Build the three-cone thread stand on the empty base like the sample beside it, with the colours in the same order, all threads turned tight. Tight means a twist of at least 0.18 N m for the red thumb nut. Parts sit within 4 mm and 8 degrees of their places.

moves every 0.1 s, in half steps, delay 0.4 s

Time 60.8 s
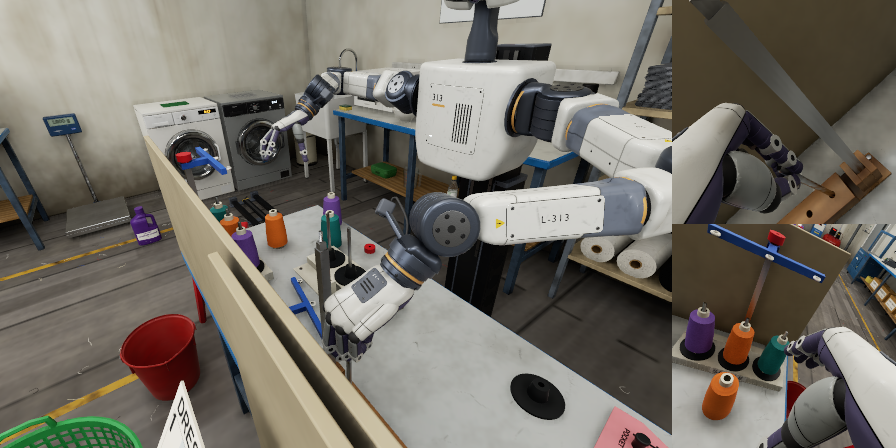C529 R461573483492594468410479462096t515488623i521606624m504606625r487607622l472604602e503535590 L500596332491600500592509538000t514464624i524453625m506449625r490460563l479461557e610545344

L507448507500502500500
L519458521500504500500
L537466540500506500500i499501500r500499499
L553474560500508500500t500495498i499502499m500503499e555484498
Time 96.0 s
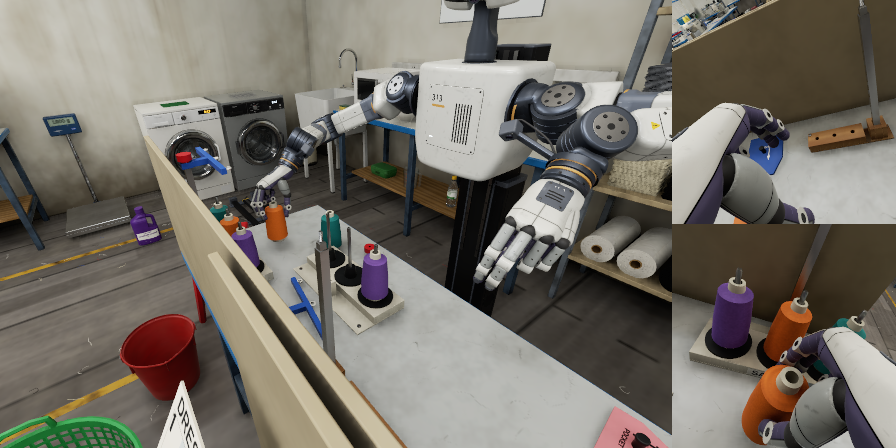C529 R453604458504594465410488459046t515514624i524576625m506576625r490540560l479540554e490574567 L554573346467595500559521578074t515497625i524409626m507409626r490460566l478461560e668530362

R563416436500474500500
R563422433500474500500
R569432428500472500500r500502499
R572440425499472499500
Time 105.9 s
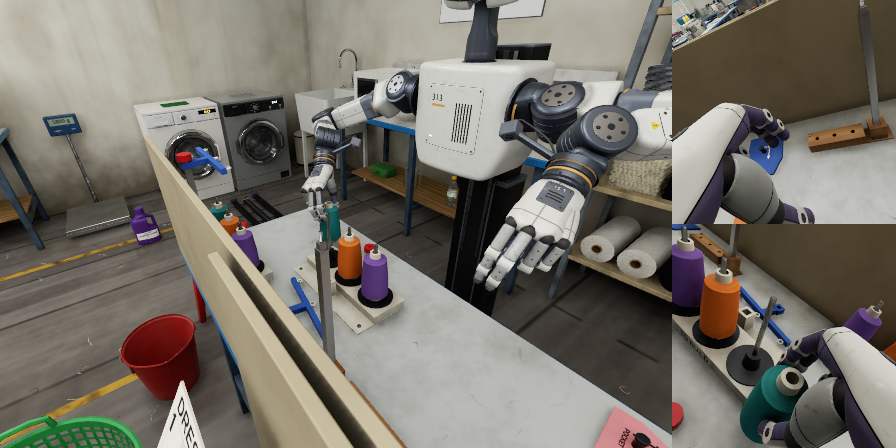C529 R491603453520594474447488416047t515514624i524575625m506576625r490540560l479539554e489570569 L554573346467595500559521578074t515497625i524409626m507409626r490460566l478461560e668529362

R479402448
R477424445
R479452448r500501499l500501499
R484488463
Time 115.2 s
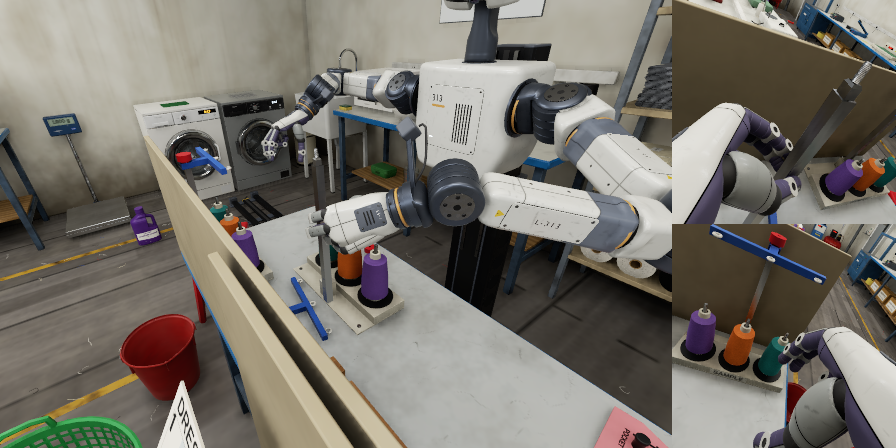C529 R461573483491594468410479461073t515503624i524591626m506591625r490540566l478539559e503536590 L491567377451550572583500556009t515465624i523442625m505442625r490458556l478459551e616561346

L501524504
hold
hold
hold
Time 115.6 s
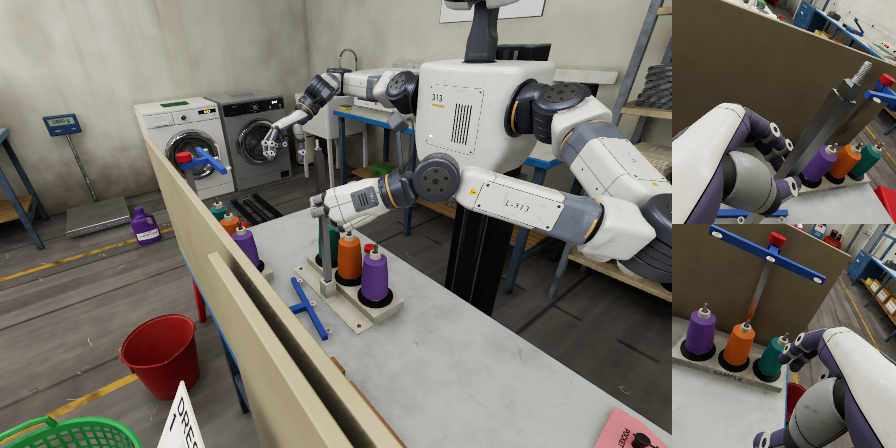C529 R461573483491594468410479461073t515503624i524591626m506591625r490540566l478539559e503536590 L491570394451550572583500556009t515465624i523442625m505442625r490458556l478458551e611565347

L498498515499498499500
L497500530497496500500
L499502537
L499506528499498501500
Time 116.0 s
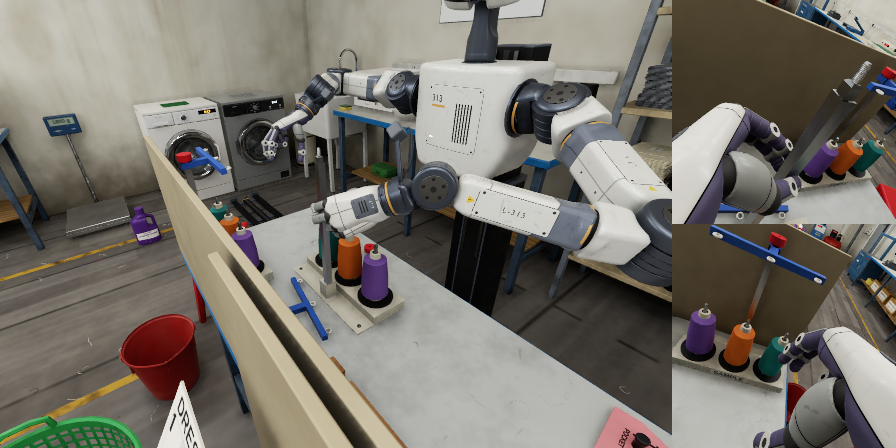C529 R461573483491594468410479461073t515503624i524591626m506591625r490540566l478539559e503536590 L491573395451550572583500556009t515465624i523442625m505442625r490458556l478458551e612567348

L499508517
L500510506
L500510500
L500512500
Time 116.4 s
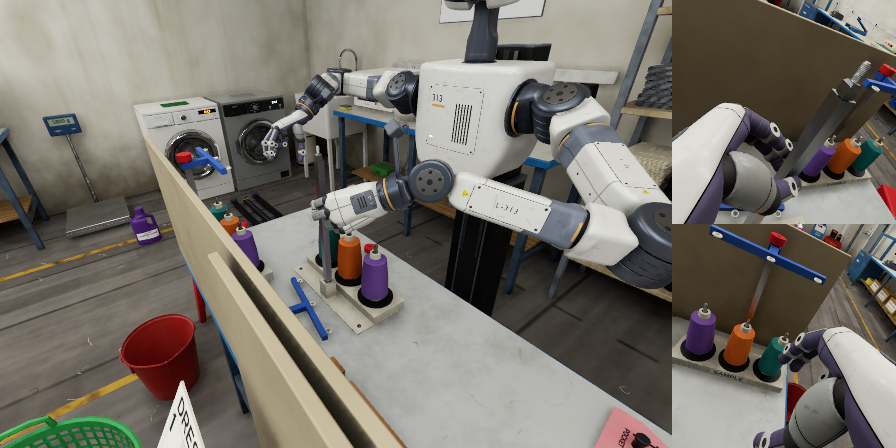C529 R461573483491594468410479461073t515503624i524591626m506591625r490540566l478539559e503536590 L490573399450551570582501557009t515465624i523442625m505442625r490458556l478458551e610569349

L500514500
L500514500
L500510500
hold
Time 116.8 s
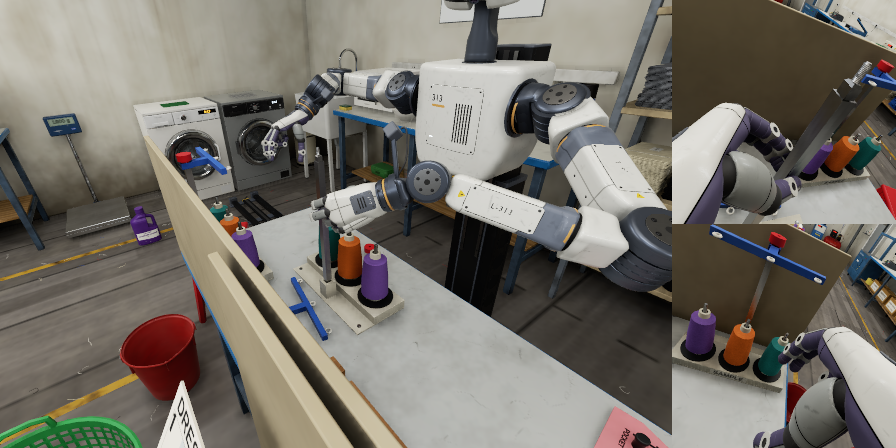C529 R461573483491594468410479461073t515503624i524591626m506591625r490540566l478539559e503536590 L490575401450551570582501558009t515465624i523442625m505442625r490458556l478458551e609571350

hold
hold
L500512500
L500528500
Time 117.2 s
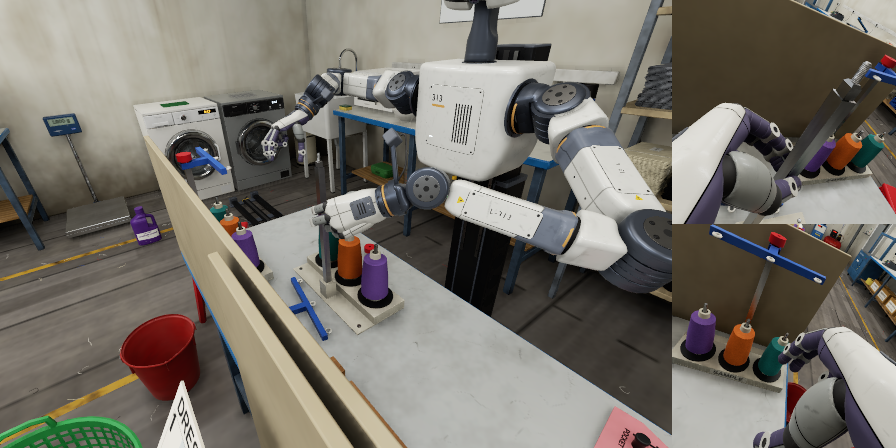C529 R461573483491594468410479461073t515503624i524591626m506591625r490540566l478539559e503536590 L490578401450551570582501558009t515465624i523442625m505442625r490458556l478458551e609572350

L503534500
L503528500
L500522500e504504502
L500518500e501502501
L500510500e501500501
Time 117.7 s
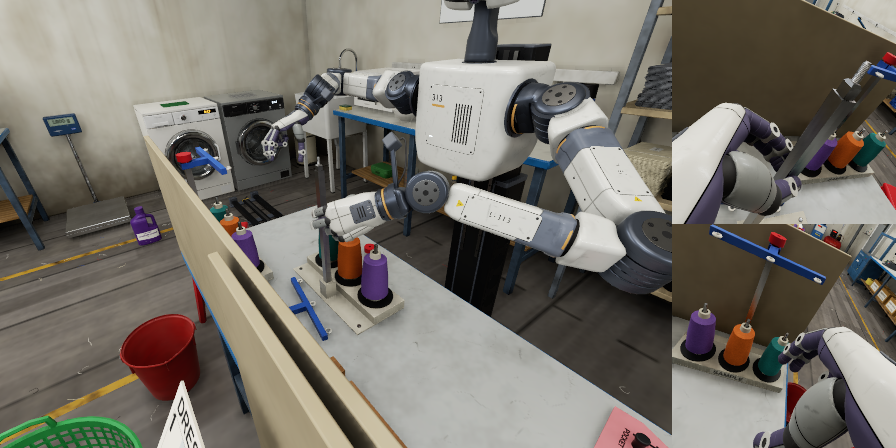C529 R461573483491594468410479461073t515503624i524591626m506591625r490540566l478539559e503536590 L490580401450551570582501557009t515465624i523442625m505442625r490458556l478458551e610573351

Le501502501
L500500500
hold
hold
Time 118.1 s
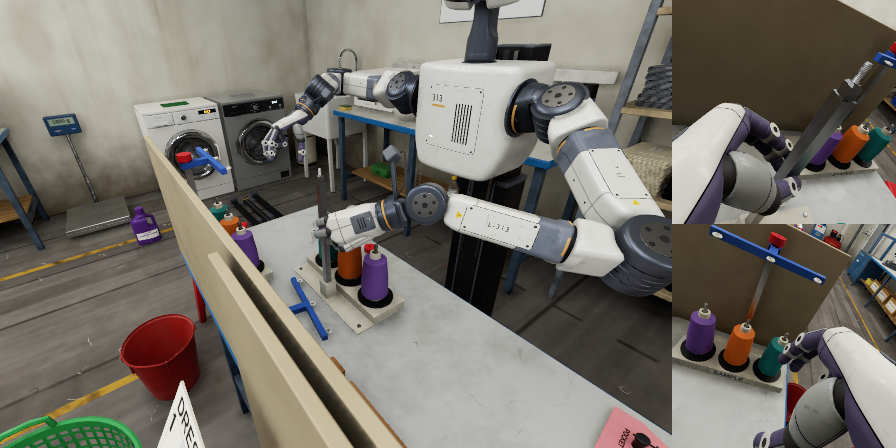C529 R461573483491594468410479461073t515503624i524591626m506591625r490540566l478539559e503536590 L490585402450551570582501557009t515465624i523442625m505442625r490458556l478458551e611575351

Lt501490497i499505498m500505498
Lt499500500i500501500m500501500
Lt500502500i500498500m500498500
Lt500504500i500496500m500496500
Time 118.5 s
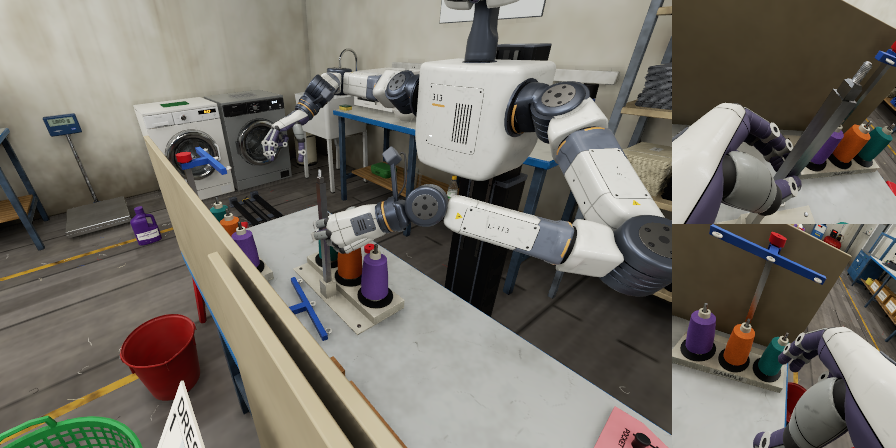C529 R461573483491594468410479461073t515503624i524591626m506591625r490540566l478539559e503536590 L490586402450551570582501558009t515466624i523442625m505442625r490458556l478458551e611575352

Lt500509500i500489500m500489500r500501502l500501501
Lt500513500i500487500m500487500r501503503l501503503
Lt500509500i500490500m501490500r500501506l501502505
Lt501504500m501496500r500501504l501501503
Li501499500r500500503l500500502
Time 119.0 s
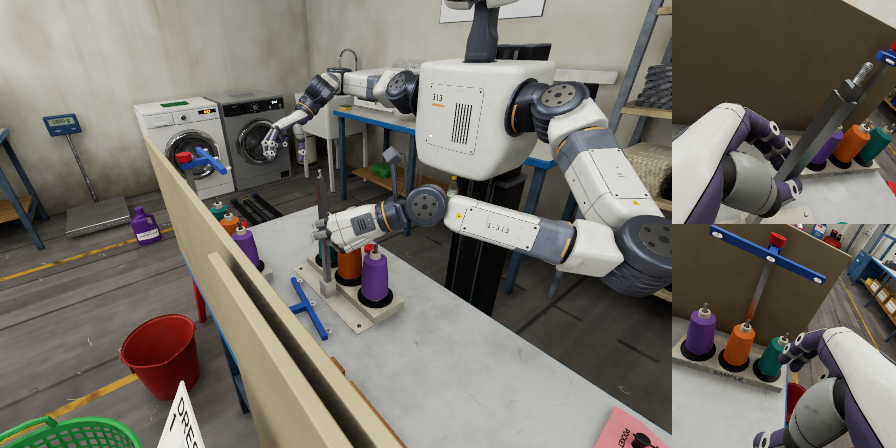C529 R461573483491594468410479461073t515503624i524591626m506591625r490540566l478539559e503536590 L490586402450551570582501558015t515469624i523439625m505439625r490458556l478458551e611575352

Lr500500502l500500502
L506494492r500500502
L518482475r500500502
L524476467497502500500r500500502l501500502
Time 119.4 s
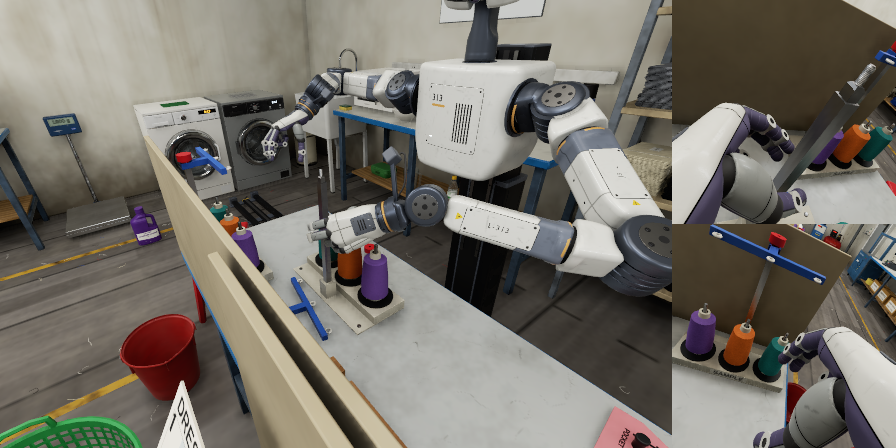C529 R461573483491594468410479461073t515503624i524591626m506591625r490540566l478539559e503536590 L490586402450551570582501558037t515479624i523427625m506428626r490460561l478461555e611575352

L520480471496506498500r500500502
L509492481493512495500r500500502
L499498484489522494500l500500501
L493506487483530494500l500500501
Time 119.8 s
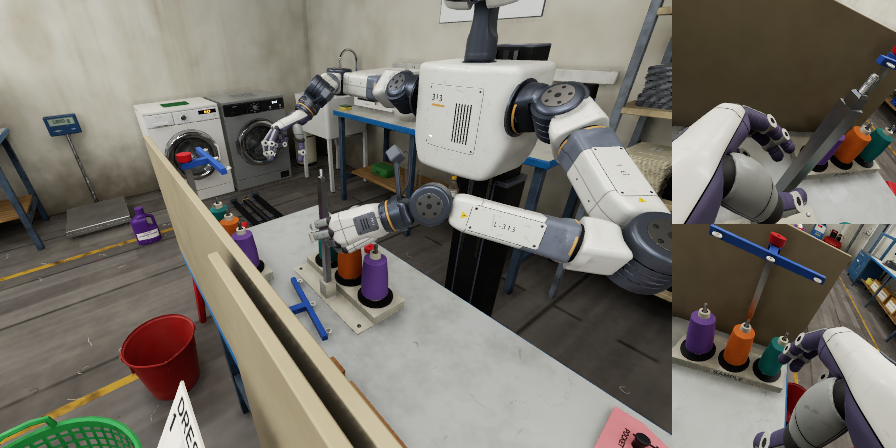C529 R461573483491594468410479461073t515503624i524591626m506591625r490540566l478539559e503536590 L492584399450551570582501558037t515479625i524427625m506428626r490460564l478461557e613573351

L489512488479534495500
L485518492479534495500
L482520495480536496500
L480524496479536498500
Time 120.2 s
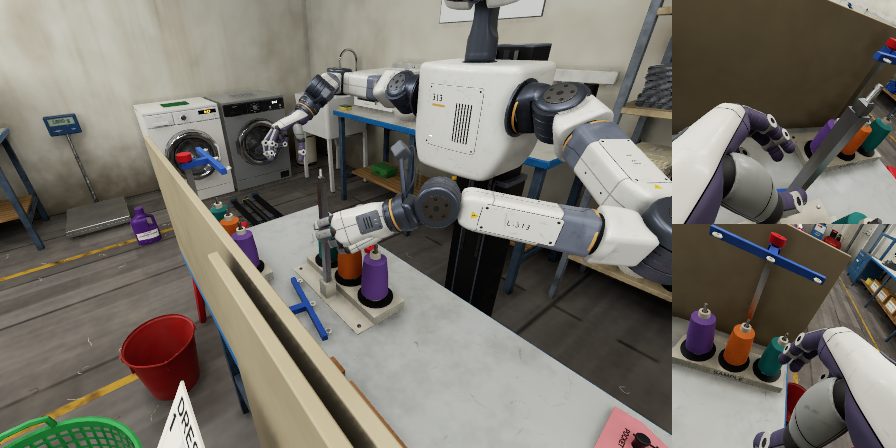C529 R461573483491594468410479461073t515503624i524591626m506591625r490540566l478539559e503536590 L494582395459556572587502548037t515479625i524427625m506428626r490460566l479461559e615566348

L478526496479536498500
L476528498478536496500
L476530498477536499500
L477530499476536500500
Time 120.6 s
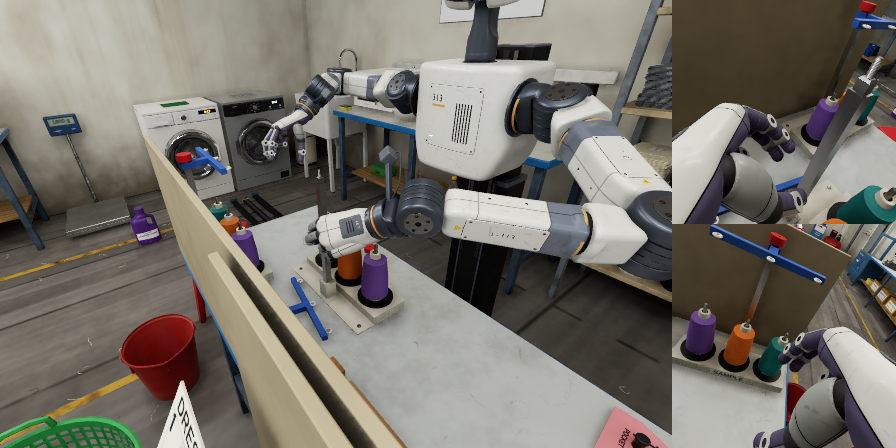C529 R461573483491594468410479461073t515503624i524591626m506591625r490540566l478539559e503536590 L492586393478567571596504526037t515479625i524427625m506428626r490460566l479461559e608563347

L477532499477536502500e443496515
L476530500477536502500e443494518
L477532499479536503500
L477530499479534503500
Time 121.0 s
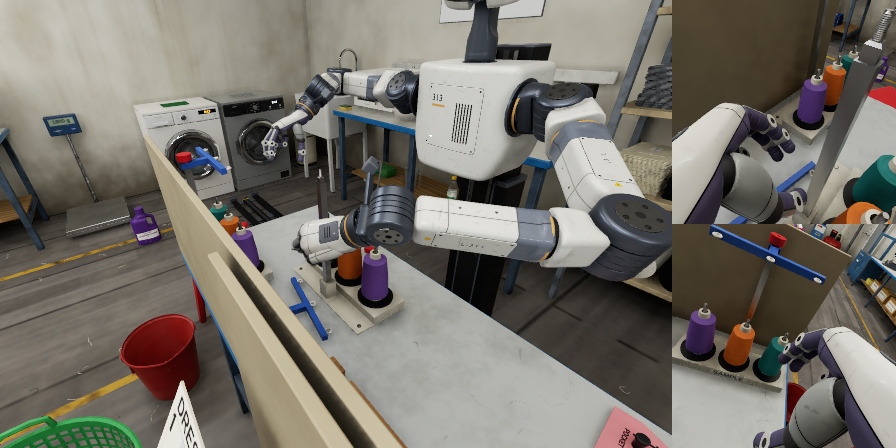C529 R461573483491594468410479461073t515503624i524591626m506591625r490540566l478539559e503536590 L488592392495577563600505501037t515479625i524427625m506428626r490460566l479461559e597565350

L477532499479534506500
L479530501480536508500
L479532501480536508500
L479530501480536511500
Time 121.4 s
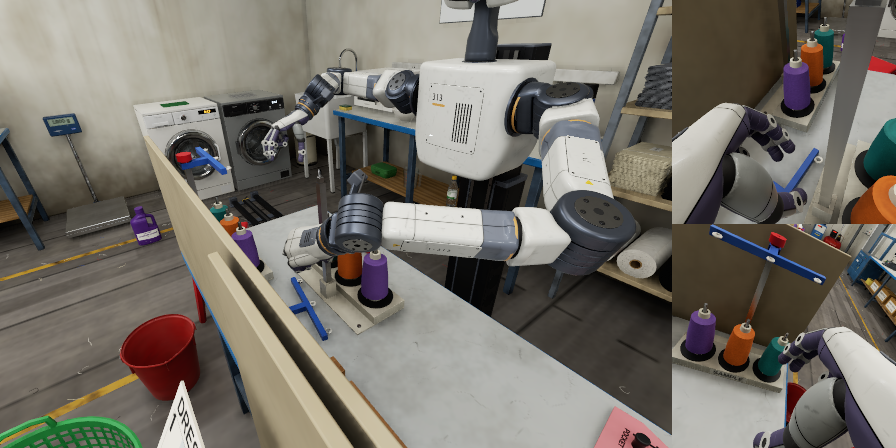C529 R461573483491594468410479461073t515503624i524591626m506591625r490540566l478539559e503536590 L484599392508586551597505476037t515479625i524427625m506428626r490460566l479461559e586565353

L479530501481534512500
L482530501481534512500
L482532501481536512500
L482532501482536513500
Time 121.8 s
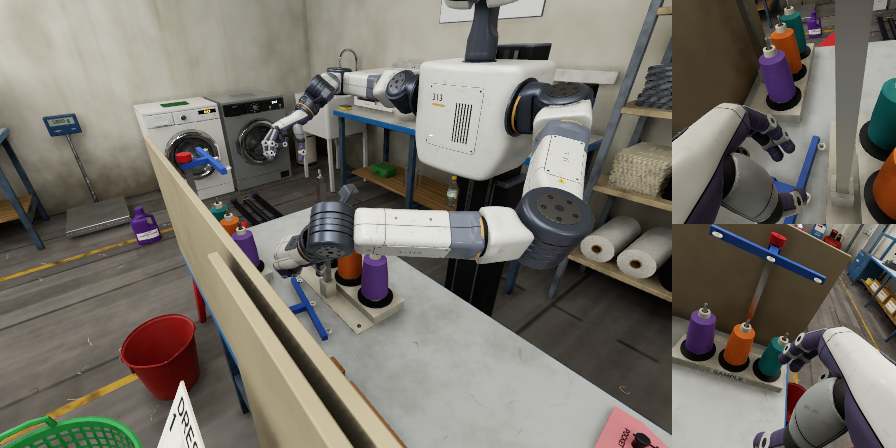C529 R461573483491594468410479461073t515503624i524591626m506591625r490540566l478539559e503536590 L480605391514592536588505453037t515479625i524427625m506428626r490460566l479461559e576565358

L482532501482536513500
L484532501482536513500
L486532499484536515500
L489532500484534515500
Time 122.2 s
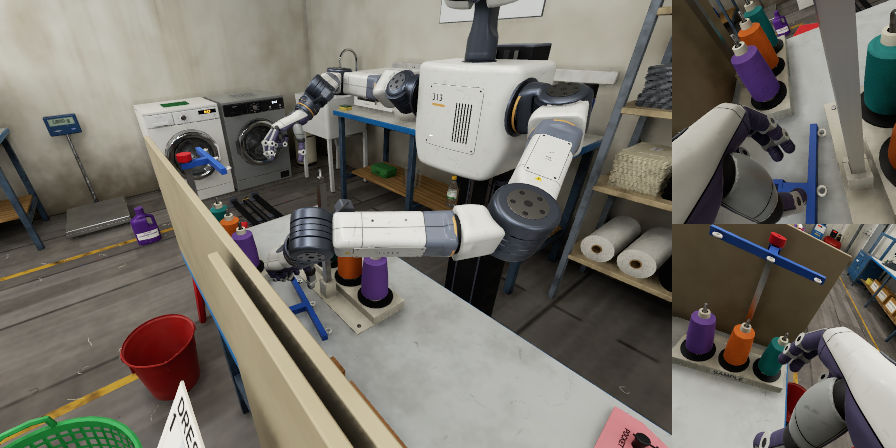C529 R461573483491594468410479461073t515503624i524591626m506591625r490540566l478539559e503536590 L476611391513597520573504432037t515479625i524427625m506428626r490460566l479461559e567565364

L492530500487532515500
L494532500490524512500
L497534500494516508500e493506510
L500540500
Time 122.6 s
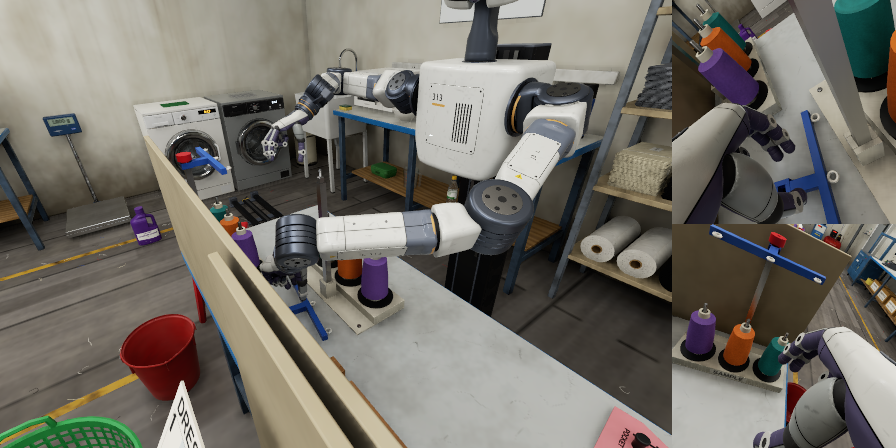C529 R461573483491594468410479461073t515503624i524591626m506591625r490540566l478539559e503536590 L473618390507600507554502416037t515479625i524427625m506428626r490460566l479461559e561566369

L500542500
L501534501
L500518500
hold
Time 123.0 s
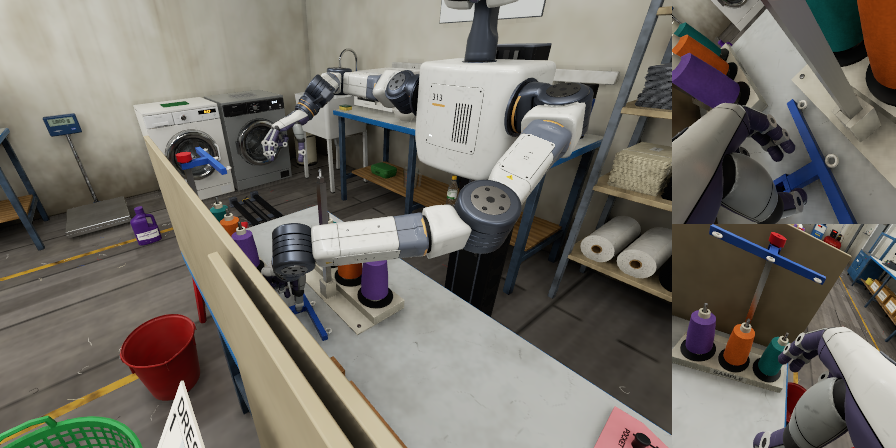C529 R461573483491594468410479461073t515503624i524591626m506591625r490540566l478539559e503536590 L472624390500600500541500409037t515479625i524427625m506428626r490460566l479461559e558567372

hold
Lt499499500
Lt499495500i500505500m500505500
hold
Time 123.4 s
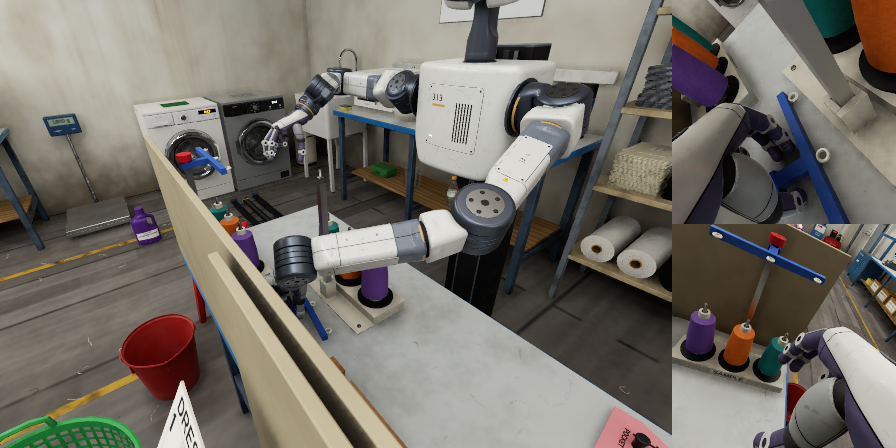C529 R461573483491594468410479461073t515503624i524591626m506591625r490540566l478539559e503536590 L472629390500600500541500409037t516479625i524427625m506428625r490460566l479461559e558569374

Lt500494500i500505500m500505500
Lt500494500i500505500m500505500
Lt500494500i500505500m500505500
Lt500494500i500505500m500506500
Lt500493500i500506500m500506500
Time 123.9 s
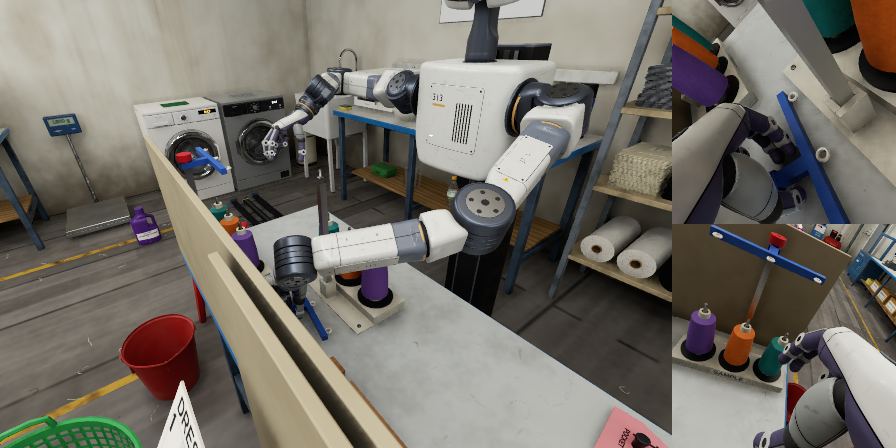C529 R461573483491594468410479461073t515503624i524591626m506591625r490540566l478539559e503536590 L472629390500600500541500409030t515477625i524432625m506432625r490460566l479461559e558569374

Lt500493499i500506500m500506500
Lt500492499i500506500m500506500
Lt500492499i500506500m500506500
Lt500496499i499502499m500502499
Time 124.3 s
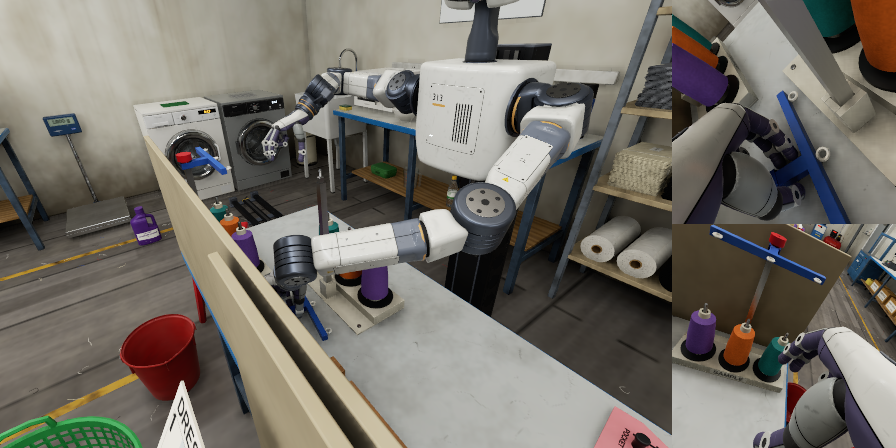C529 R462573483491594468410479461073t515503624i524591626m506591625r490540566l478539559e503536590 L472629390500600500541500409021t515473625i524437626m506438626r490460566l479461559e558569374

Lt500489497i499504498m499503498r500500499l500500499
Lt501483494i498506497m499506496r500500497l501500497
Lt502479493i498508497m499508496
L500500500r500500497
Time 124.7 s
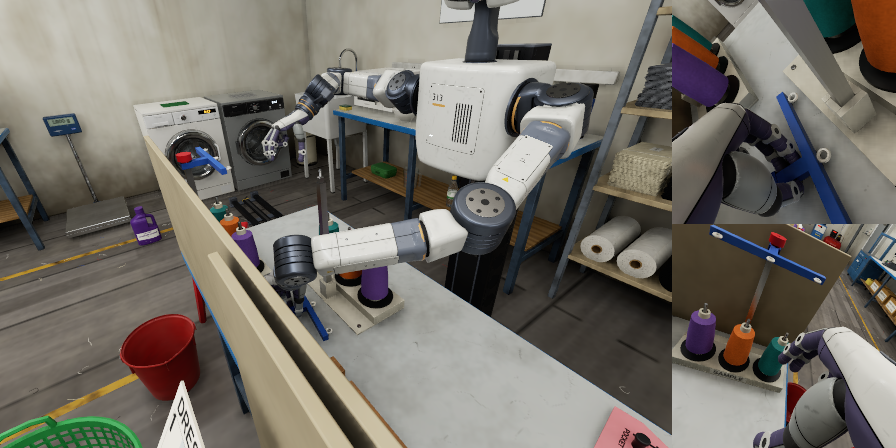C529 R461573483491594468410479461073t515503624i524591626m506591625r490540566l478539559e503536590 L472629390500600500541500409013t515471626i525443626m507443626r490460566l479461559e558569374

L500482503i498509497m500509496r500500497l501500498
L499456501l501500498
L500422500500498500500r500500497l500500498
L501400499500496500500r500500497l500500498
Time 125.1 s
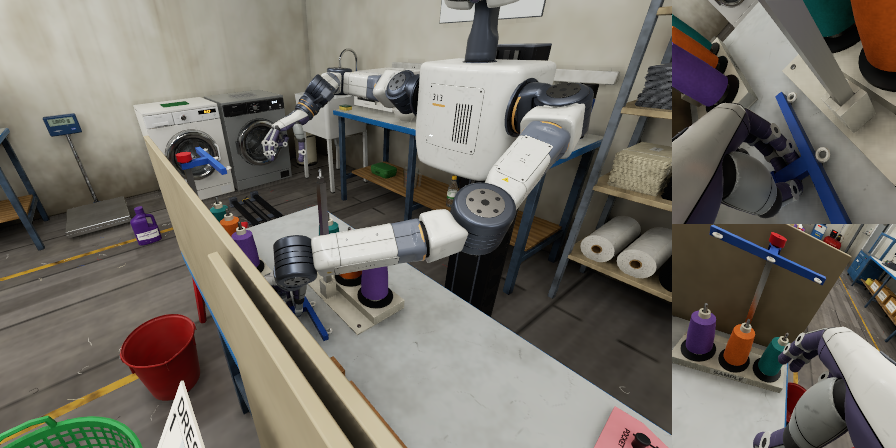C529 R461573483491594468410479461073t515503624i524591626m506591625r490540566l478539559e503536590 L472629390500600500541500409011t515469625i524443625m506443625r490460563l479461557e558569374

R501500501 L500386500500496500500e508448471
L500378500500494500500r500499498l500499498e502442473
L498376504501494499500e501440480
L500378506501494499500e496442487
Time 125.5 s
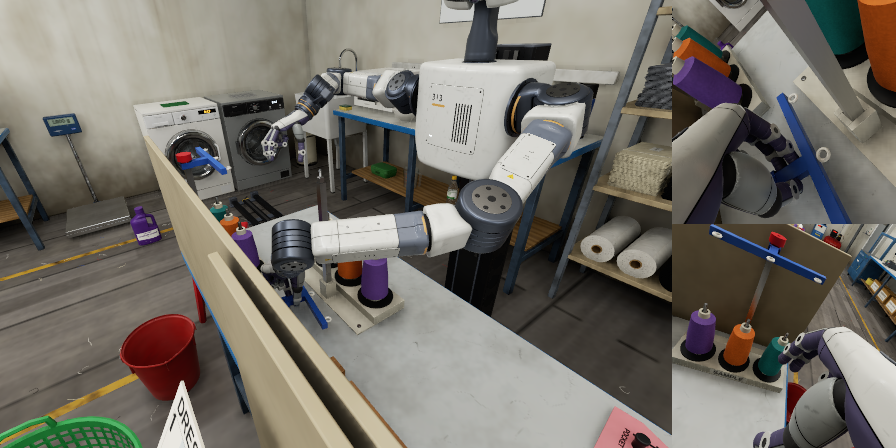C529 R461573483491594468410479461073t515503624i524591626m506591625r490540566l478539559e503536590 L472619390500600500542500409011t515469624i523443626m507443625r490460560l479461554e558567372

L498378510t501481494r499499499l500499499e496440493
L498380513500496500500
L498380518500494500500
L498382527500494500500r500499499l500499499
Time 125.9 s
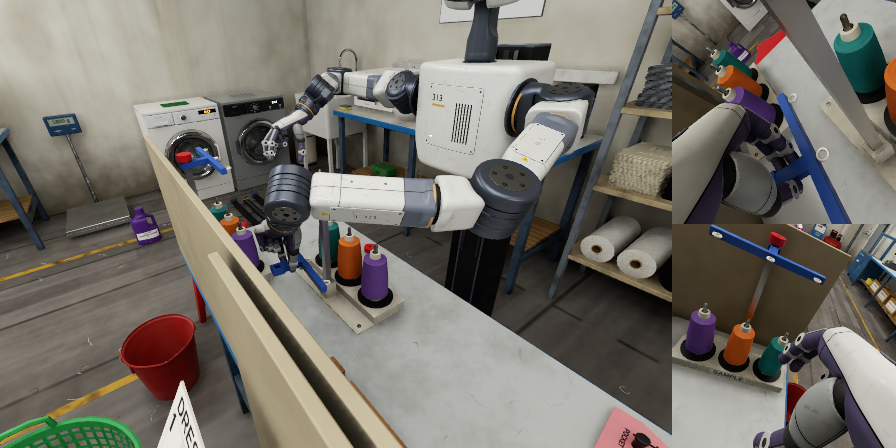C529 R461573483491594468410479461073t515503624i524591626m506591625r490540566l478539559e503536590 L472596390500600500545500411011t515469624i523443626m507443625r490460558l479460552e560556367

L496386539500494500500
L497390552500494500500e481440518
L502398561500494500500r500498499e485440516
L516406564500494500500e497450508
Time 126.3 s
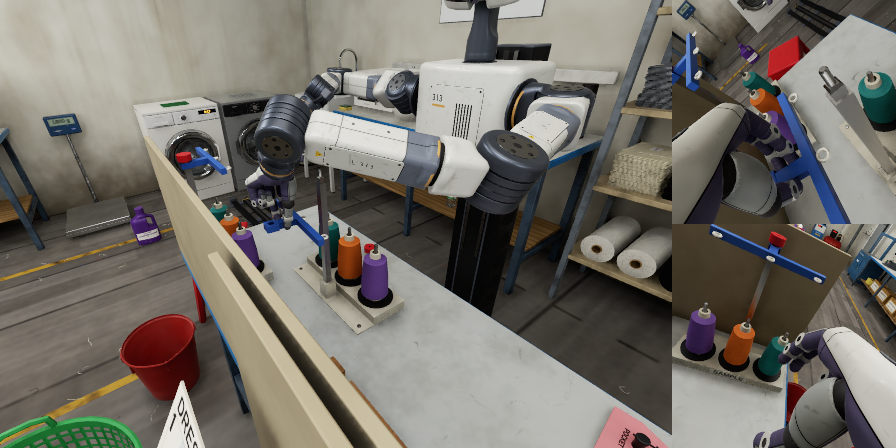C529 R461573483491594468410479461073t515503624i524591626m506591625r490540566l478539559e503536590 L471572393500600500548500412011t515469625i523443626m507443625r490459557l478459552e558545366

L542426554500494500500e515470489
L568450535500494500500e537484466
L584482515501494499500e559504449
L583504502
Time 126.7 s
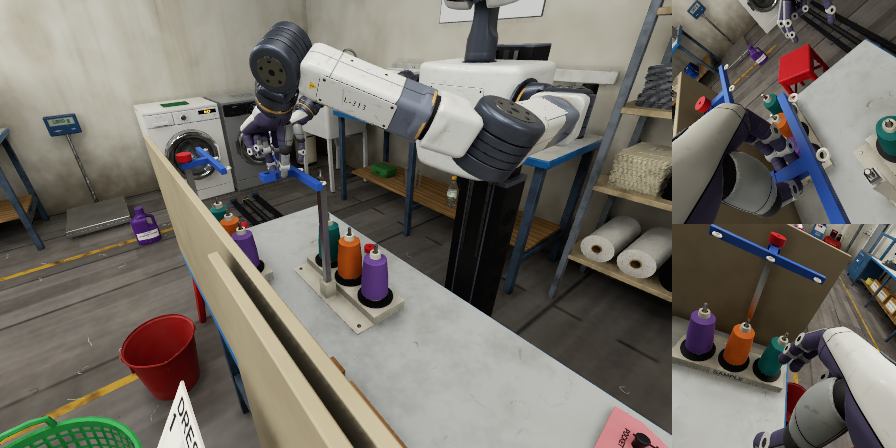C529 R461573483491594468410479461073t515503624i524591626m506591625r490540566l478539559e503536590 L471551403500600500552500414011t515469625i523443626m507443625r490457556l478458551e555533369

L558526498501498499500
L526534498
L504528502
hold
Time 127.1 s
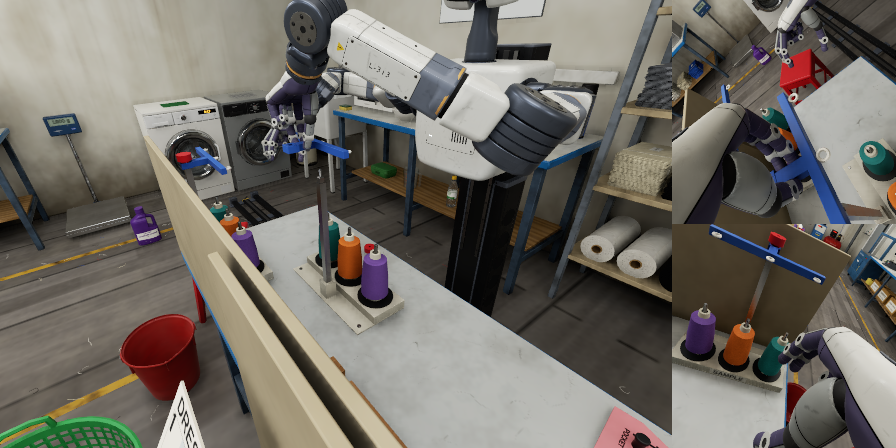C529 R461573483491594468410479461073t515503624i524591626m506591625r490540566l478539559e503536591 L484543410500600500555500417011t515469625i523443626m507443625r490457556l478458551e561529363

hold
hold
L514500492503500500500
L525500485504500499500
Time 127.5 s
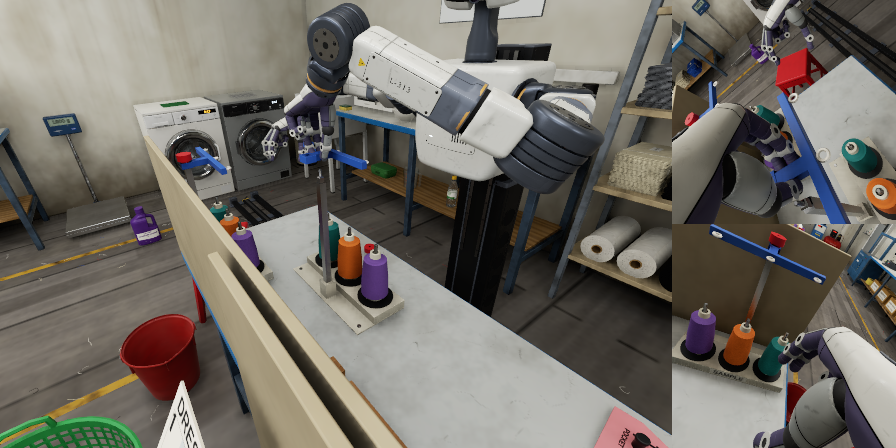C529 R461573483491594468410479461073t515503624i524591626m506591625r490540566l478539559e503536591 L490548410500600500555500417011t515469625i523443626m507443625r490457556l478458551e568534358

L530504483504500499500
L525506488503502500500
L516508494
L506508497
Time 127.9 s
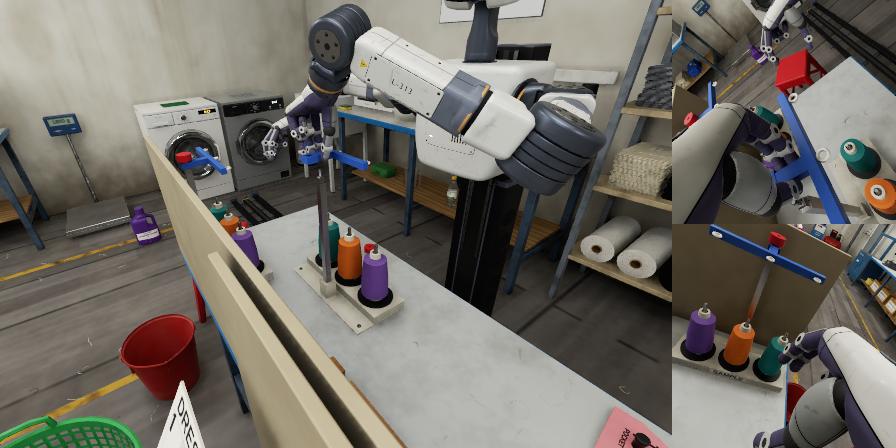C529 R461573483491594468410479461073t515503624i524591626m506591625r490540566l478539559e503536590 L491548409500600501555501417011t515469625i523443626m507443625r490457556l478458551e568534358

L500512500501500499500
L499514501
L500514500
L500512500
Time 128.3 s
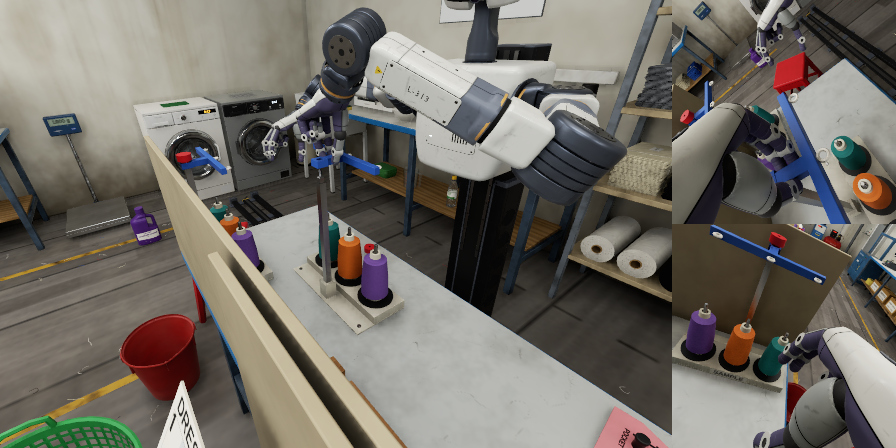C529 R461573483491594468410479461073t515503624i524591626m506591625r490540566l478539559e503536590 L495549407500600503555502416011t515469625i523443626m507443625r490457556l478458551e573537355

L500510500
hold
hold
hold
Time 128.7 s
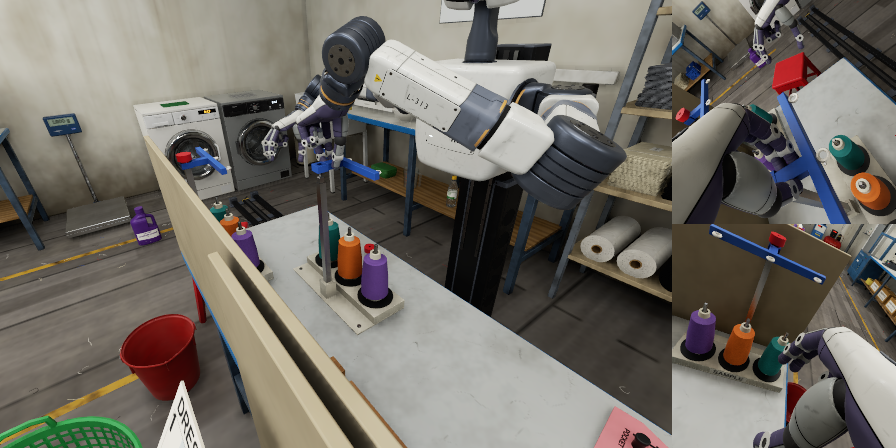C529 R461573483491594468410479461073t515503624i524591626m506591625r490540566l478539559e503536590 L495552407501600503555502416011t515469625i523443626m507443625r490457556l478458551e573538355

L500510500
L500522500
L500526500
L500520500
L500512500
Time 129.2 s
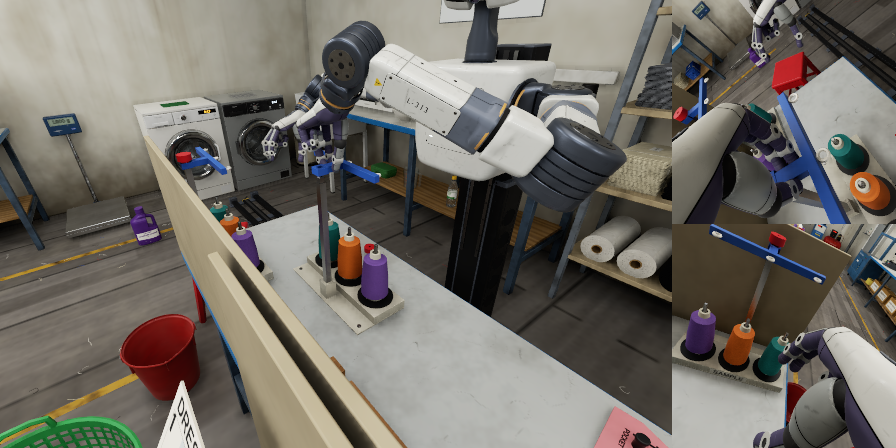C529 R461573483491594468410479461073t515503624i524591626m506591625r490540566l478539559e503536590 L495553407501600503555502416011t515469625i523443626m507443625r490457556l478458551e573539355

hold
hold
Lt501486496i499506498m499507497
Lt500495499i500502499m500502499
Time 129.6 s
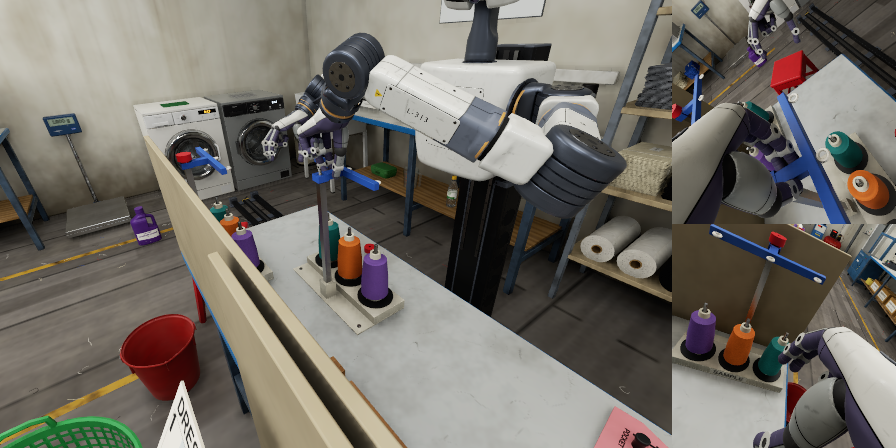C529 R461573483491594468410479461073t515503624i524591626m506591625r490540566l478539559e503536590 L495557407501600503555502416011t515469625i523443626m507443625r490457556l478458551e574541354

Lt500501500i500499500m500499500
Lt500503500i500497500m500497500
Lt500505500i500495500m500495500
Lt500516499i500482499m500481499r500502504l500502504
